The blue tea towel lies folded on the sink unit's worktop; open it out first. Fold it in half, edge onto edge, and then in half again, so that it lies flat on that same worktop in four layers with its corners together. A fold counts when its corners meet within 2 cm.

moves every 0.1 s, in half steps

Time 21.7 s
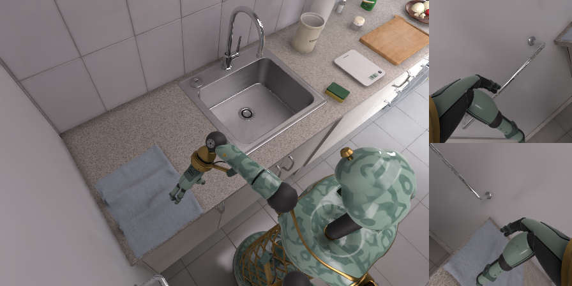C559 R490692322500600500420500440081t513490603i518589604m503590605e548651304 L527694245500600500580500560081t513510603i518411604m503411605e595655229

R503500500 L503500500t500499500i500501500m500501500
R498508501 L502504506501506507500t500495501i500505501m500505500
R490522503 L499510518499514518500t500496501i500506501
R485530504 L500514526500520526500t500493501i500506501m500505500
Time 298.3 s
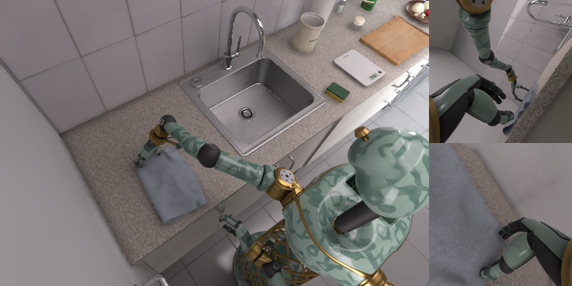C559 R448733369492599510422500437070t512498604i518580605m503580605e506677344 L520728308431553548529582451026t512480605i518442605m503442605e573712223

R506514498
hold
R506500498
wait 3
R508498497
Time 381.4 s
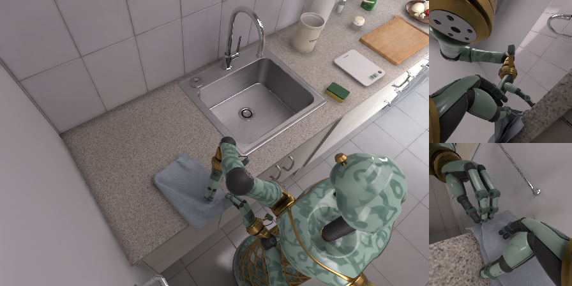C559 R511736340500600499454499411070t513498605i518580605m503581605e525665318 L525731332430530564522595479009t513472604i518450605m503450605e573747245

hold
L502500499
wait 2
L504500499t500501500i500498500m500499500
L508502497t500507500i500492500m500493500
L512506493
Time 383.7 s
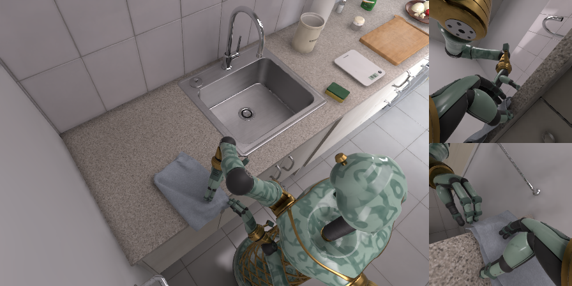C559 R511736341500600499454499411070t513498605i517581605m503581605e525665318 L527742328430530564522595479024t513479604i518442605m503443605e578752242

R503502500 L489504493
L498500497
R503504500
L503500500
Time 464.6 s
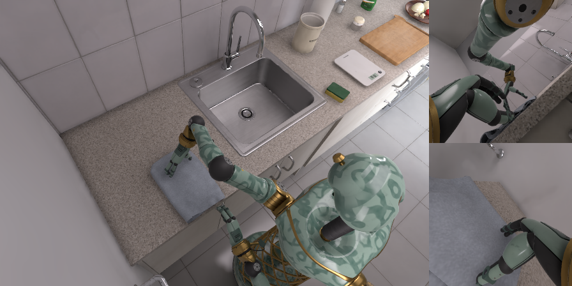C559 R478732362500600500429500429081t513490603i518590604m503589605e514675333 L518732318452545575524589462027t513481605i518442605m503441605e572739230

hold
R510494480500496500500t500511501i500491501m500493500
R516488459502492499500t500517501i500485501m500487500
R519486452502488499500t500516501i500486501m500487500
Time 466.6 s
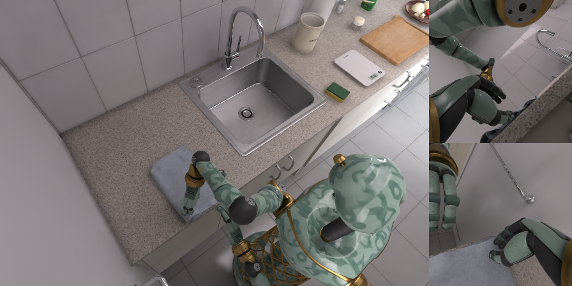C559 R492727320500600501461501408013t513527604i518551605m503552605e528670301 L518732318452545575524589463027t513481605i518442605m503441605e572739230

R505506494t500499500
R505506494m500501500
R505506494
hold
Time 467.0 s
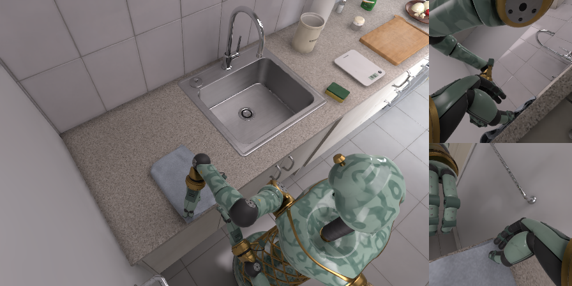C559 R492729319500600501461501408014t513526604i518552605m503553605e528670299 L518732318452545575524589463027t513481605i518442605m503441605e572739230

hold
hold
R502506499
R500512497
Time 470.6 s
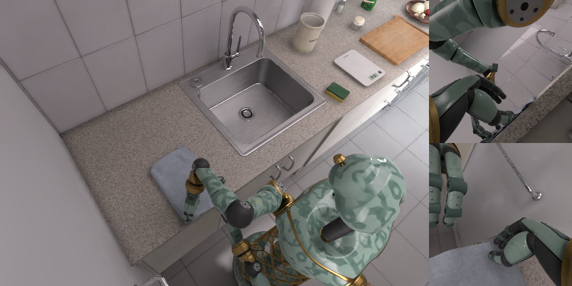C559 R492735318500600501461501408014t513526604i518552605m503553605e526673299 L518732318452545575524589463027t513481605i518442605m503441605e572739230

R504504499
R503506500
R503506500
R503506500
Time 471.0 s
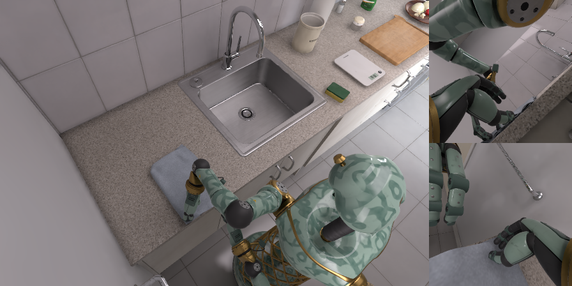C559 R492736318500600501461501408014t513526604i518552605m503553605e525673299 L518732318452545575524589463027t513481605i518442605m503441605e572739230

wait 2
R503504500500500500500i500501501
hold
Rm500500501
hold
R503500500t500500501
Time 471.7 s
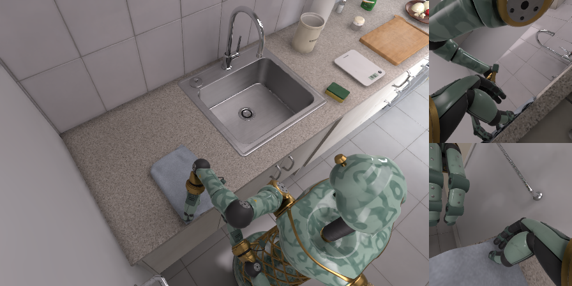C559 R492736318500600500461500408014t513526604i518552605m503553605e525673300 L518732318452545575524589463027t513481605i518442605m503441605e572739230

R501492502i500502500
R501486504m501499500
R503482510i500501500 L506498501
R505482519498504501500t500500499i500499500m500500499 L508496504
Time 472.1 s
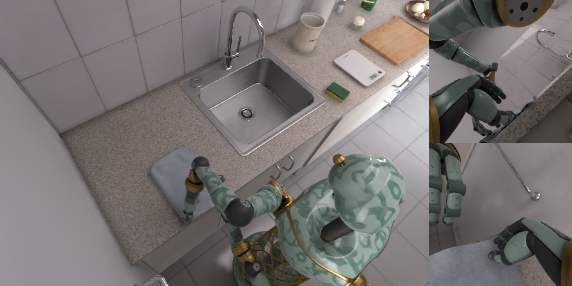C559 R491734320500600501461501408015t513526605i518554605m504552606e526672300 L518732318452545575524589462027t513481605i518442605m503441605e572739230

R505486526497508502500i500499500 L508494507498502501500
R505488536495510504500 L509494508498504501500
R506490543492510503500 L507494509
R506492546492510503500 L509494511500502500500
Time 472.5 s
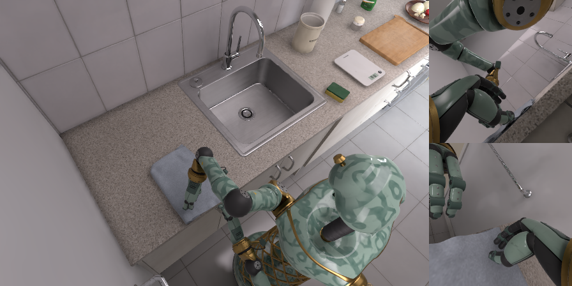C559 R492731327498600496455496411014t513526604i518553605m503553605e524669307 L519731320453545576523589461027t513481605i518442605m503441605e571738230

R506494546495512504500 L510492513500502500500
R507494545495512504500 L510492513501504502500
R509494544495512504500 L510494513
R512496544495512504500 L506494518
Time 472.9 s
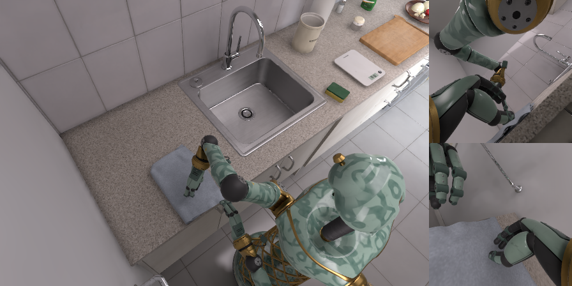C559 R493730337495600492447490416014t513526604i518553605m503553605e522668316 L520730323454545577522590461027t513481605i518442605m503441605e570737232

R514500545494512505500 L504494525
R516504546494512505500 L503496530
R518504546494512505500 L503496533
R519506544494512505500 L503496533
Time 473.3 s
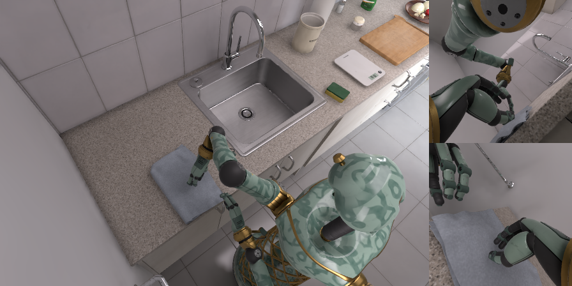C559 R495730346491599488441485421014t513526604i518553605m503553605e521667326 L520729328454544577522590461027t513481605i518442605m503441605e567735237

R518506536494512505500 L502496532
R514506527495508504500 L500498526
R509508518 L499500518
R506508511 L498502514
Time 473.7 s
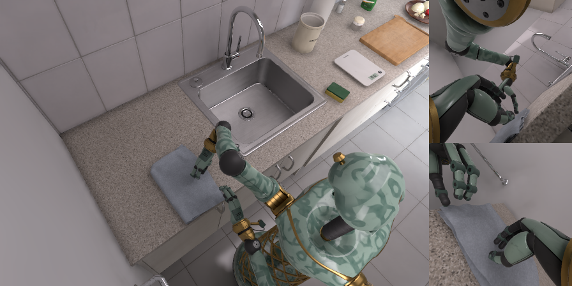C559 R498732354487598484436479426014t513526604i518553605m503553605e521668334 L520728336454544577522590461027t513481605i518442605m503441605e565734242

R504508505 L497502512
R503508500 L496502511
R503508500 L497504510
R503506500 L499502508
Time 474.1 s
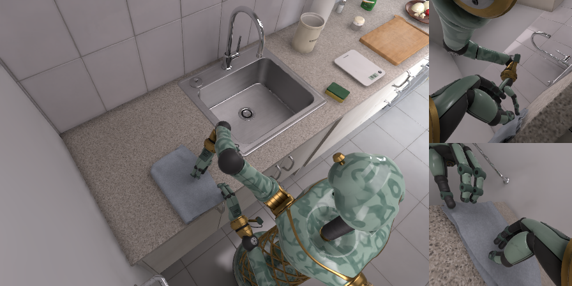C559 R498734355487598484436480426014t513526604i518553605m503553605e520669335 L518729338454544577522590461027t513481605i518442605m503441605e565736246

hold
hold
hold
hold
L504502499
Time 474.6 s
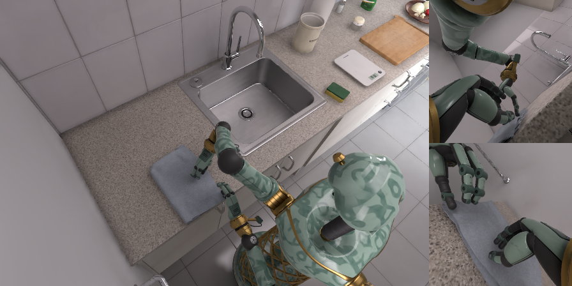C559 R498734355487598485436480426014t513526604i518553605m503553605e520669335 L518729339454544577522590461027t513481605i518442605m503441605e565736246

L506508498
L506516498
L506518498
L504516499
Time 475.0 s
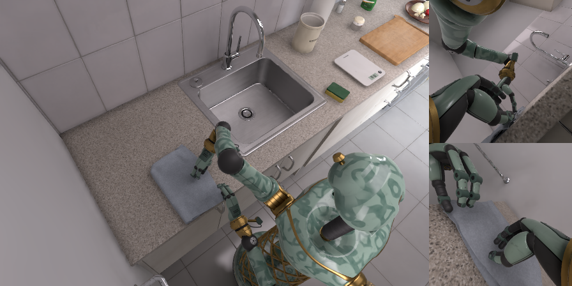C559 R498734355487598485436480426014t513526604i518553605m503553605e520669335 L518732339454544577522590462027t513481605i518442605m503441605e567739247

L504512499
L504508499
hold
Lt500506500
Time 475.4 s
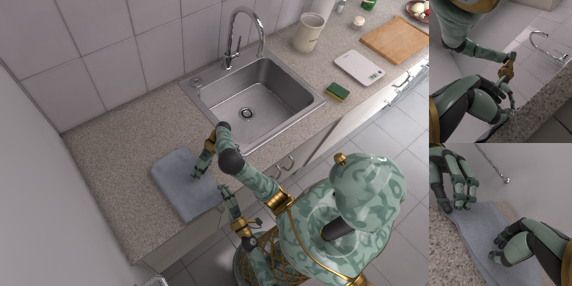C559 R498734355487598485436480426014t513526604i518553605m503553605e520669335 L518734338454544577522590462021t513475604i518442605m503441605e568741247

Lt499507501
Lt499508501
Lt499509501
Lt499510501
Lt499511501
L503504500t500512501
hold
Lt500513502
L503500500t500514502
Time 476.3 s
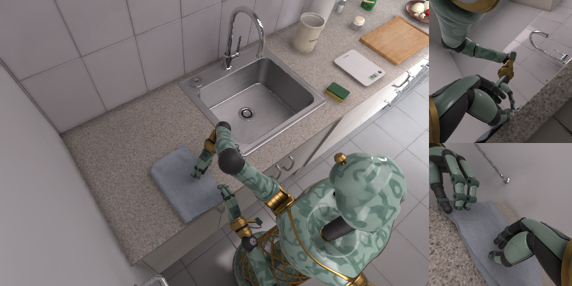C559 R498734355487598485436480426014t513526604i518553605m503553605e520669335 L518734338454544577522590461022t513476603i518442605m503441605e568741247

L503496500t500515502
L503494500t499515501
L503494500
L504492499499502498500
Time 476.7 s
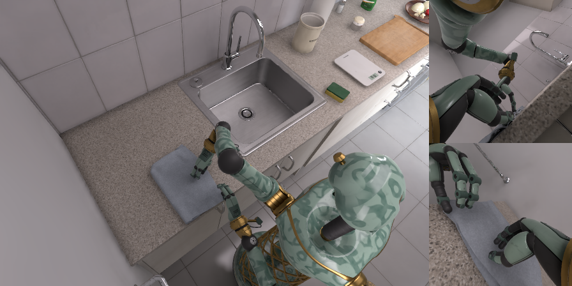C559 R497734355487598485436480426014t513526604i518553605m503553605e520669335 L518732339455544577522590461028t513482605i518442605m503441605e567739247

L503492500495502496500
L501496502488502494500
L502500503487502493500t500505500
L502500503485500491500t500503501
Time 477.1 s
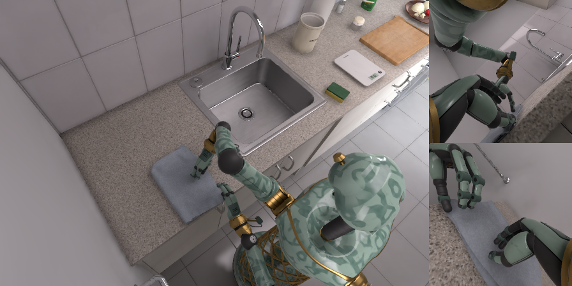C559 R497734355487598485436480426014t513526604i518553605m503553605e520669335 L518731339457550575524586456032t512486605i518442605m503441605e562729245

L500500503485500491500t500502501e485454504
L501500502487502493500t500501501e493478508
L504504502492502496500t500501500
L504506502t500501500
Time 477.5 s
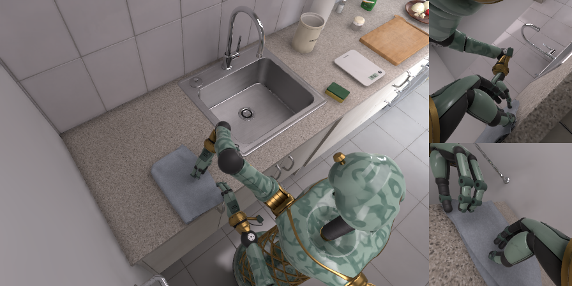C559 R498734355487598485436480426014t513526604i518553605m503553605e520669335 L518732340461560570529580447030t512484605i518442605m503441605e560723245

Lt501500500
hold
Lt501501500
Lt500501500
Lt500501500
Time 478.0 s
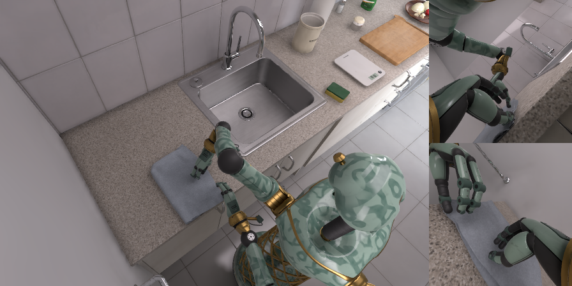C559 R497734355487598485436480426014t513526604i518553605m503553605e520669335 L518733340461561570529580447027t513481605i518442605m503441605e560723245

L503502498t500501500
L503504498
Lt500501500
hold
L503502500
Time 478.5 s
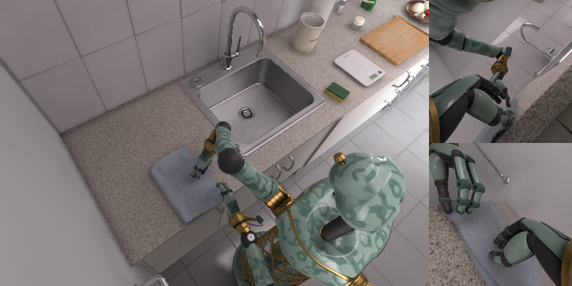C559 R498734355487598485436480426014t513526604i518553605m503553605e520669335 L518733339461560570529580447025t513479604i518442605m503441605e561723245

L503504500
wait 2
L503502500
Lt500504500
Lt500505500
Lt500505501
Lt500506501
R502506499 L503504500
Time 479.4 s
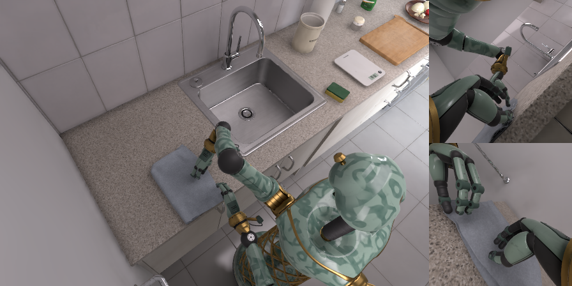C559 R498734355487598485436480426014t513526604i518553605m503553605e520669335 L518733339461560570529580447024t513478604i518442605m503441605e561724245

R502512499
R503510500 Lt501507501
R503506500 L503504500
Lt501508501
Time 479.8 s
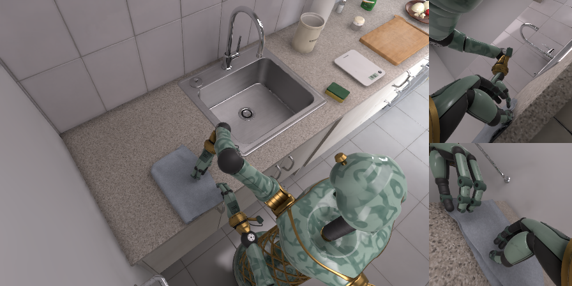C559 R498736355487598485436480426013t513527604i518553605m503553605e520670336 L518734339461560570529580447024t512478604i518442605m503441605e561724245

R502502499t500499501
L500506500t501509502
Lt501510502
R503502500498502501500t500498501 Lt501511502
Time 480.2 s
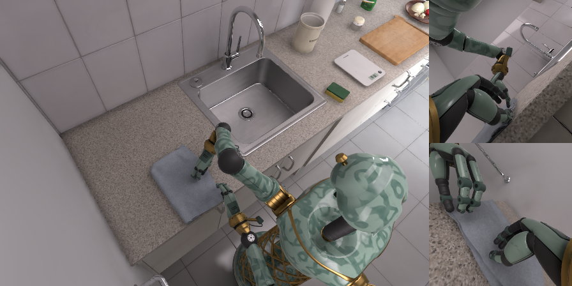C559 R498735355487598485436480426013t512527604i518553605m503553605e520670336 L518734339461560570529580447022t513476604i518442605m503441605e561724245

Lt501512501
Lt501513501
Lt500514501
hold
R502502499 Lt500515502
hold
R503500500t501497500 L503504500t500516501
R501500502 Lt500516501
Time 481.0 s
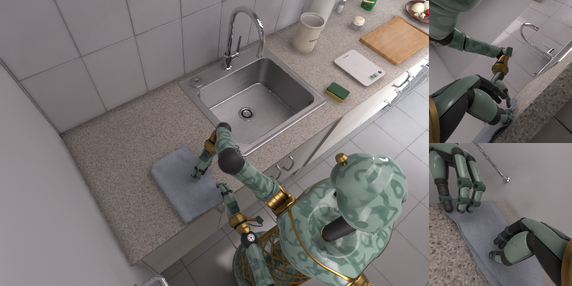C559 R498735355487598484435479427014t512526605i518553605m503553605e520669336 L518734339461560570529580447023t513477604i518442605m503441605e561724246

R500502503 Lt500517501
R500500503
R499500506 Lt500517501
R499502506t499498501 L503504500
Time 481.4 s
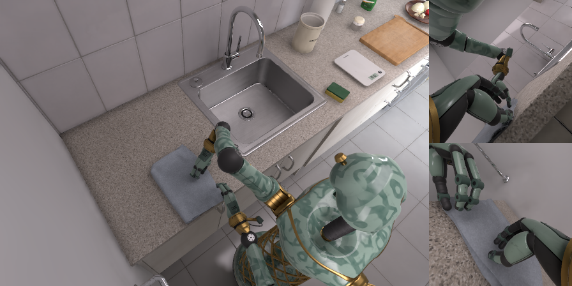C559 R497735356487598484435479427014t514526604i518553605m503553605e520670337 L518734339461560570529580447024t513478604i518442605m503441605e561724245

R499502506 Lt500518501
R498502504t498498501
R496502505t497498501 Lt500518501
R498502507
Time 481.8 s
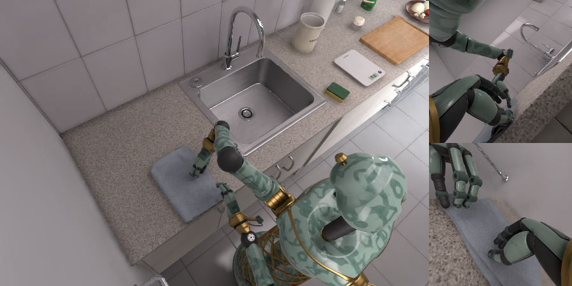C559 R496735357487598484435479427013t515527605i518553605m503553605e519670338 L518733339461560570529580447025t513479604i518442605m503441605e561724245

Rt496497500 Lt500518501
Rt495497500 Lt500519501
Rt495496500 L503504500
hold
Rt496496500
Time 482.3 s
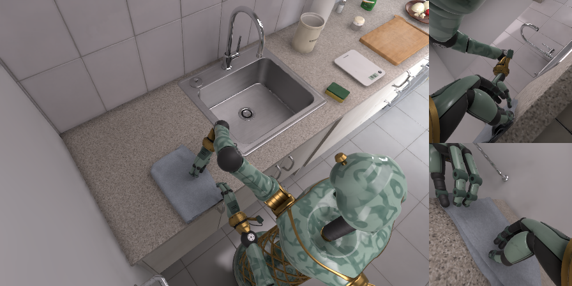C559 R496735357487598484435479427014t513526604i518553605m503553605e519670338 L518733339461560570529580447026t512480605i518442605m503441605e561724246

Lt500518500
L502504499
Rt496496501
L503500500
L504498499
L504498499
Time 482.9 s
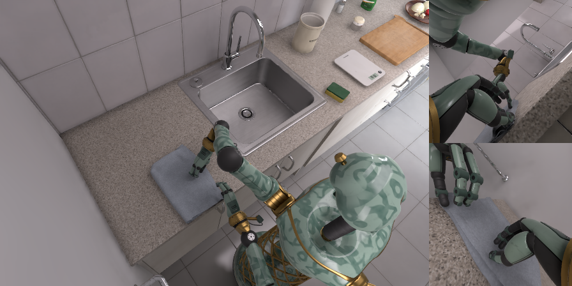C559 R496735357487598484435479427014t513526605i518553605m503553605e519670338 L518732340461560570529580447029t512483605i518442605m503441605e561723246

L506496501t500514500
L508494501
Rt497496500 Lt500509500
Lt501506500
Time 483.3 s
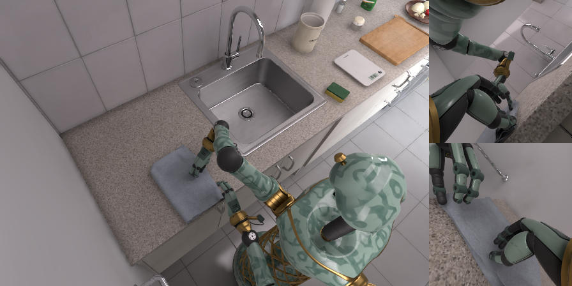C559 R496735357487598484435479427014t512526604i518553605m503553605e519670338 L518731340461560570529580447035t512489605i518442605m503441605e560722245

Lt501504500
R503500500 Lt501502500
Rt498497501 Lt501500500
R503502500t499498501 Lt501499500
Lt501498500
Rt500498501 Lt501497500
Lt500495500
Lt500494500
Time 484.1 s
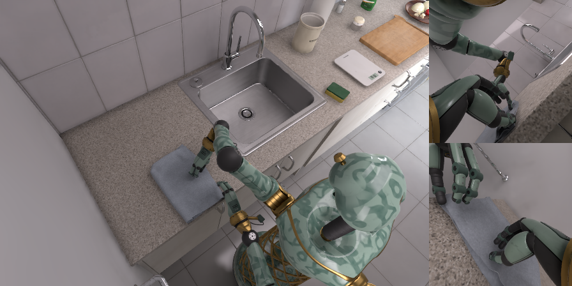C559 R496735357486598484435479427014t511526605i518553605m503553605e519670338 L518731340461560570529580447031t513485605i518442605m503441605e560722245

Rt501498500
hold
hold
Rt501498500
L503498498
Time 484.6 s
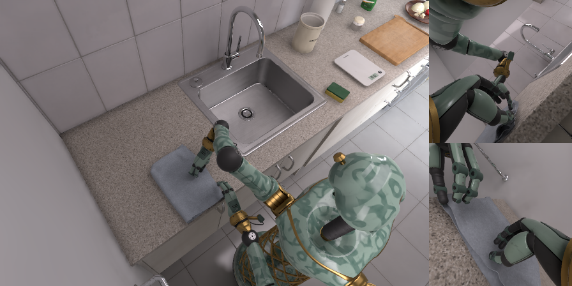C559 R496735357486598484435479427014t512526604i518553605m503553605e519670338 L518731340461560570529580447026t513480605i518442605m503441605e560722245

L504492499
L506488498
L508488494
Rt501499500 L509490488
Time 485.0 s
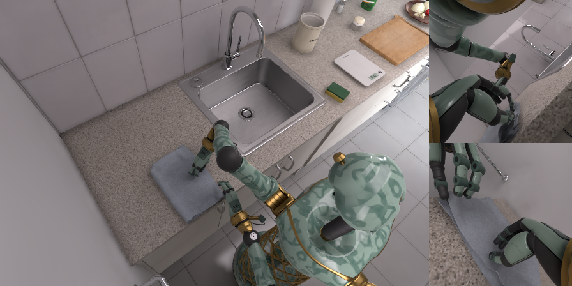C559 R496735357486598484435479427015t512525604i518553605m503553605e519670338 L519729339461560570529580447026t513480605i518442605m503441605e560720244

L509494483504496502500
Rt502499501 L511496479508494504500
L513496475509496505500
L513498472509496505500
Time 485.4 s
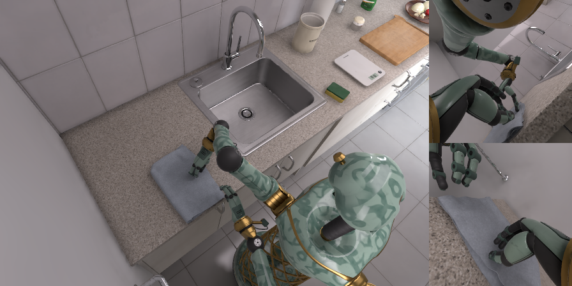C559 R496735357486598484435479427014t513526605i518553605m503553605e519670338 L521728334457555572528583453026t513480605i518442605m503441605e562723240

L511500471509494505500e518540481
L505500471506496505500e518536481
L498502468
L491502466
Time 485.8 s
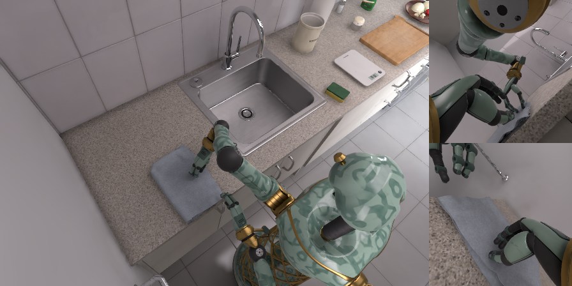C559 R496735357486598484435479427014t513526605i518553605m503553605e519670338 L521728328454551572527586456026t513480605i518442605m503441605e565730234

L487504464
L483504462
L483504462
L485504468
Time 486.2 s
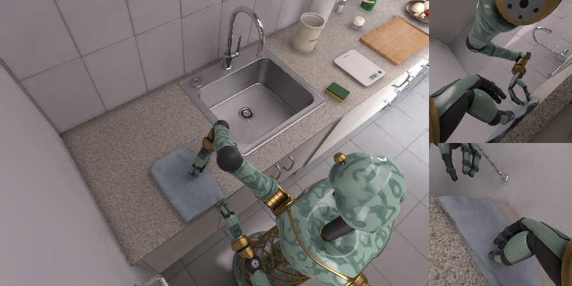C559 R496735357486598484435479427014t513526605i518553605m503553605e519670338 L517729319454551573527586456026t513480605i518442605m503441605e568730229

Rt501499500 L494502482
hold
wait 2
L503500500
R502496499t501498500
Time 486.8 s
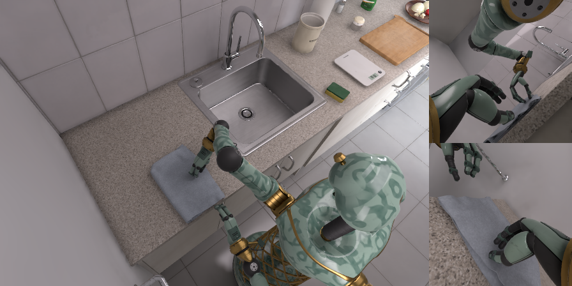C559 R496735357486598484435479427014t513526604i518553605m503553605e519670338 L516729318454552572527586456026t513480605i518442605m503441605e568731228

R502490499
R504488499
R504490499t499501500
hold
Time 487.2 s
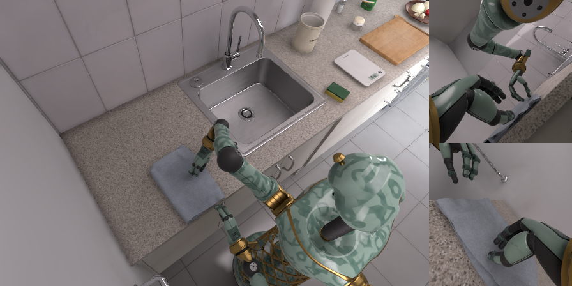C559 R496733357487598484435479427015t514525605i518553605m503553605e520670337 L516729318454551572527586456026t513480605i518442605m503441605e568731228

hold
hold
R504496499t500494500i500506500m500506500
R504492499t500486500i500514500m500515500
R500490500t500478500i500522500m500520501
